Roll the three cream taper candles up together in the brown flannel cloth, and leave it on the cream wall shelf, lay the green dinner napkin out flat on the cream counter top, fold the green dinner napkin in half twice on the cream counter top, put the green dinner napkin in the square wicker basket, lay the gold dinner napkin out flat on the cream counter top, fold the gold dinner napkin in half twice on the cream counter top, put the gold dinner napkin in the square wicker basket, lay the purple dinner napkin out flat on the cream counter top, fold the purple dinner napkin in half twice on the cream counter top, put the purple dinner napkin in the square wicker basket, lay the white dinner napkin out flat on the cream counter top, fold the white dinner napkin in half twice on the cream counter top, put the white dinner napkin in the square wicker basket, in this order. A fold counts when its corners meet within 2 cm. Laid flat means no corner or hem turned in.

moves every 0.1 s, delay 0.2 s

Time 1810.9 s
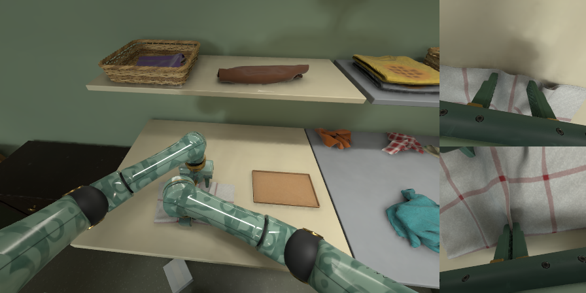C546 R475649311502598517599500488003e539603272 L476650340500600501599500489050e421595294 E506546

L499502500500500500503
L499502500500500500494
L499502500500500500490
hold
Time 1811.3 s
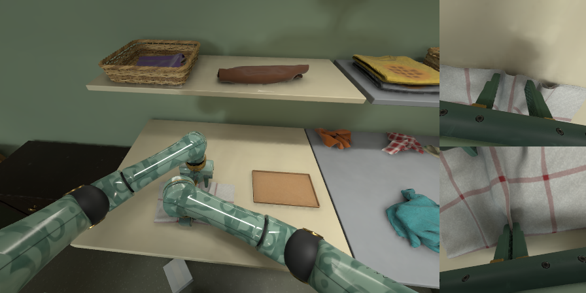C546 R475649311502598517599500488003e539603272 L476650340500600500599500489040e421595294 E506546

L500502499500500499503
L500502499500500499495
hold
hold
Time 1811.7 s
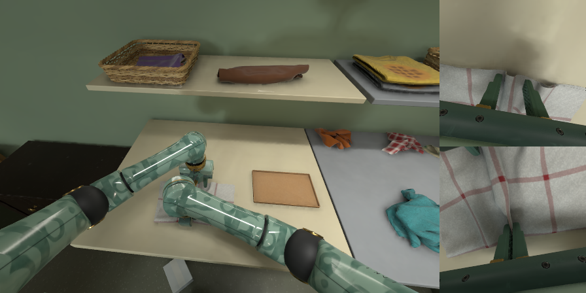C546 R475649311502598517599500488003e539603271 L476650340500600500599500488036e421595294 E506546

hold
L500502500500500500492
hold
hold
hold
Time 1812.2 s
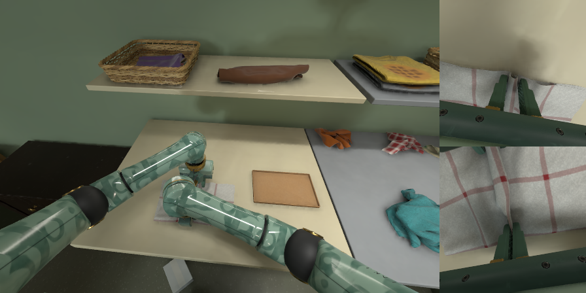C546 R475649311502598517599500488003e539603272 L476650340500600500599500488020e421595294 E506546

L500502499499499500493
hold
L500502500500500500500
hold
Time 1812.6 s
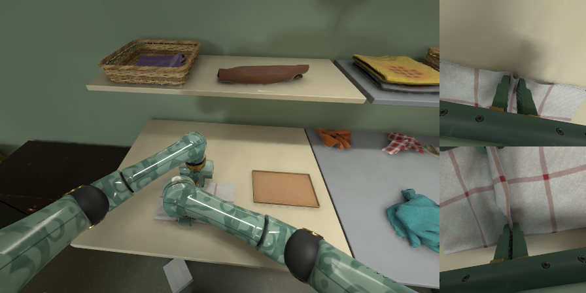C546 R475649311502598517599500488003e539603271 L476650340500600500599500489014e421595294 E506546

L500502499500500500495
hold
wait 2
L499502500500500500495
hold
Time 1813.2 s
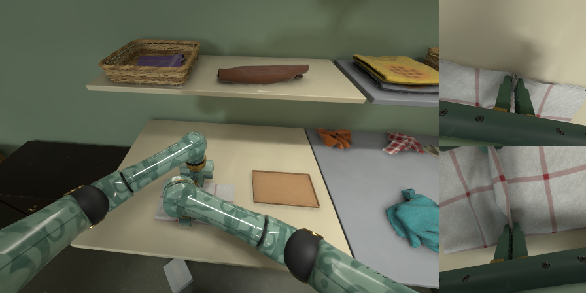C546 R475649311502598517599500488003e539603271 L476650340500600500599500489008e421595294 E506546

hold
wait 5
R500498500 L499499499
R500493500 L499495499
R500487500500499500500 L500488500
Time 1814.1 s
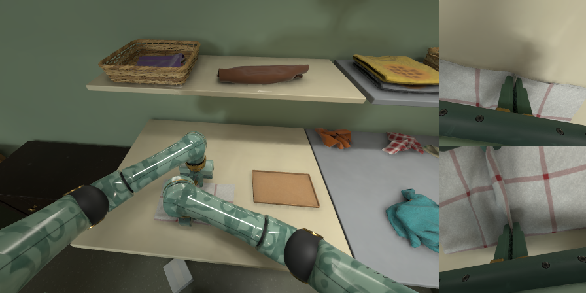C546 R475649311502598517599500488003e539603271 L476650340500600500599500488003e421595294 E506546

R500482500 L500481499500499500500
R500479500 L500479499
R500478500 L500478499
R500477500500498499500e498495506 L500477499499498500500
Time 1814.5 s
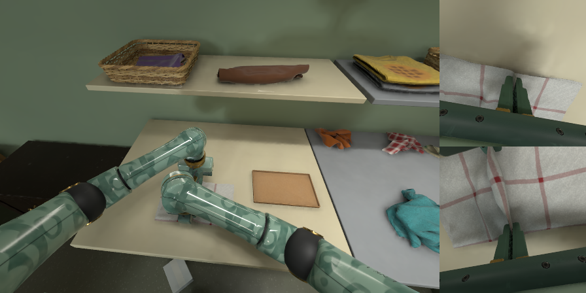C546 R475643311502598517599500489003e539602272 L476644340500600501599500489003e420593295 E506546

R501476499500497499500e501491511 L499475499499497499500
R502474499500496499500e504486516 L498474498500497499500
R503473498500496499500e507482520 L498472498500496499500
R503473497500496499500e508478524 L498472497499495500500
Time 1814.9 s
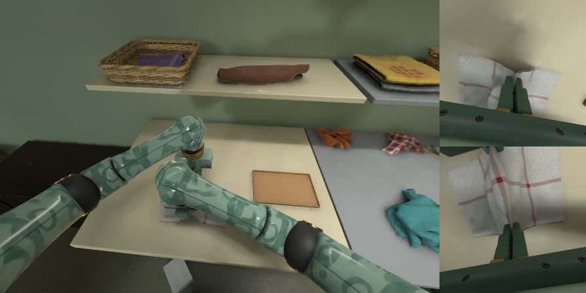C546 R475633310502598518600500492003e538600274 L476634340501600500600499492003e418589298 E506546

R504472497499495499500e509473526 L497472497499495500500
R506471497499490499500e513468527 L494471497499491500500
R507471497499486499500e517466526 L492470496500486500500
R509473497499483500500e517470522 L491473494500483500500
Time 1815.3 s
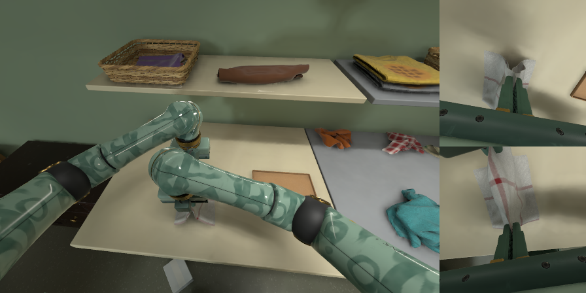C546 R476621309501598518600499500003e542591284 L474622339502600500600498500003e414582302 E506546

R510478496499482500500e517477515 L490478493499482500500
R509485496499482500500e515489507 L490485492499482500500
R508491495499483501500 L491491491499483501500
R507495494499484501500 L491494488498484501500
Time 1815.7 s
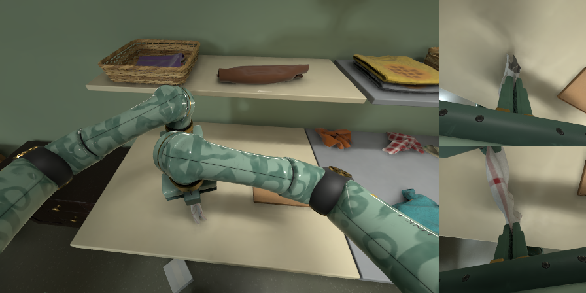C546 R480610308497598518597498525003e549579293 L470611336502600501597498525003e408573304 E506546

R507495494499485501500 L491495487498485501500
R507495494499485501500 L491496485499485501500
R507496493499485501500 L492496484499485501500
R506497493500485501500e511499500 L493496483499485501500
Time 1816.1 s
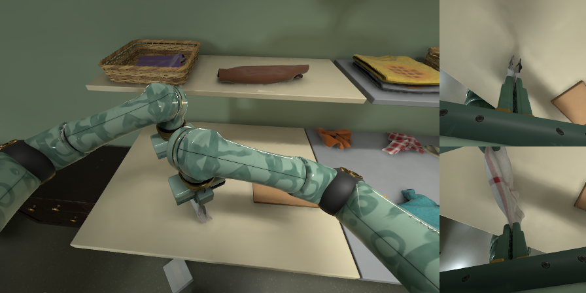C546 R483608306491599515588501548003e554579293 L466609331500600500588500548003e402568304 E506546

R506498493500485501500 L493497483499485502500
R506498493499485501500 L494499483499485502500e492495497
R505499493498485501500 L495499483498486501500e493497497
R504500494498486501500 L496499483498486501500
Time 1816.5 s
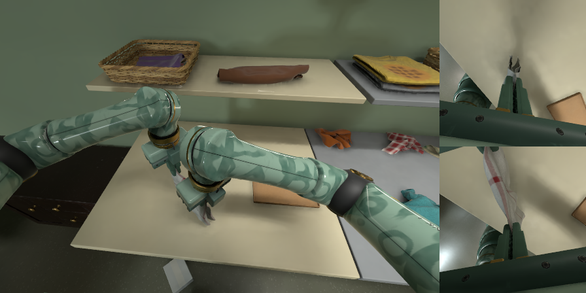C546 R486607303487598512575502566003e559580292 L463608324498600499575502566003e397564303 E506546

R503500493499487501500 L497500483498486501500
R504500493499487501500 L497500482498487501500
R504500494498487500500 L496500481498487501500
R504501494498487500500 L497501480497487501500
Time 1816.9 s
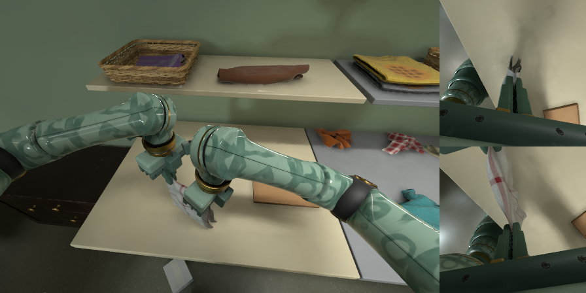C546 R488606300483598506559505580003e562583291 L461608317497600496559505581003e394562301 E506546

R503501494498487501500e501508495 L497501480497487501500
R503501494498487501500 L497501481498488501500
R503501494498487501500e503502498 L497501481498488501500
R503502494498488501500e506497501 L498502482498488501500
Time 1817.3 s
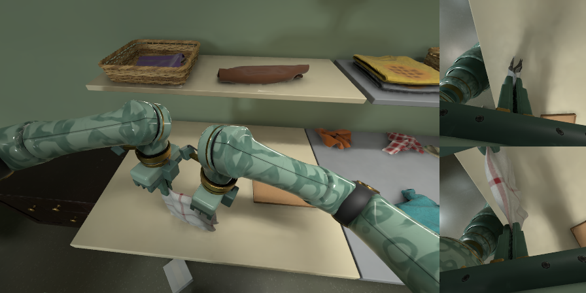C546 R489607297481598500543509590003e563585289 L460608309497600493542508590003e392560300 E506546

R502502494498489501500 L498502483498488500500
R502502494499489500500 L498502484498489500500
R502501494499490500500 L498501485498490501500
R502502493498491501500 L499502486498492501500
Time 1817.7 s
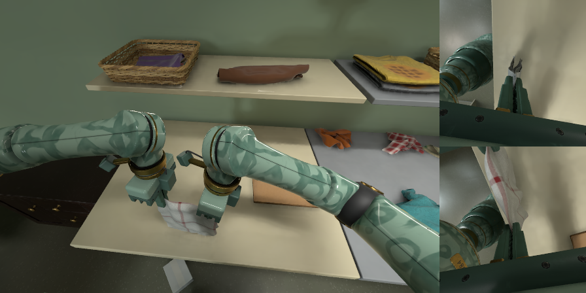C546 R490608295480598494526511596003e565585289 L459609301498599490525511596003e389559299 E506546

R502503493497493501500 L500503487497494500500
R502503494497495500500 L501503488497495500500
R501502495498496500500 L501502491498496500500
L501501495499498500500
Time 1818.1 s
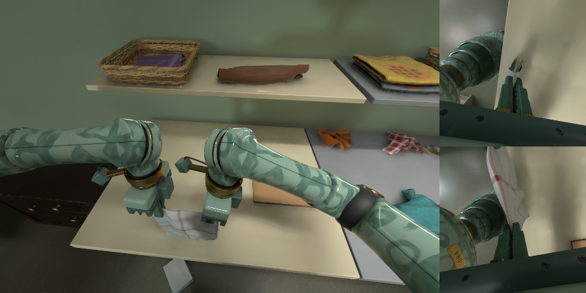C546 R491609292481597488514514598003e565586288 L458610295498599486514514598003e388559298 E506546

hold
hold
L500499500
hold
